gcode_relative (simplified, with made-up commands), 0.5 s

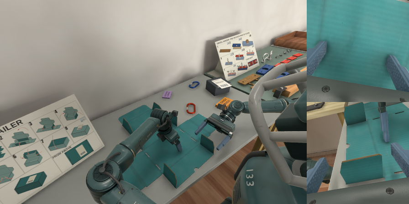R 343 -111 69, -2 94 -33, 100 2 -1, 106. L 469 -9 17, 0 -28 -96, -100 0 0, 100. Base. Camera 81 313 633, 69 -43 -59, -59 -80 -10

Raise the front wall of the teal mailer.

T1 G91 G1 X-0.3 Y10.9 Z-19.5
T2 G91 G1 X0.0 Y0.0 Z0.0 A0.0 B0.0 C0.0 S100.3
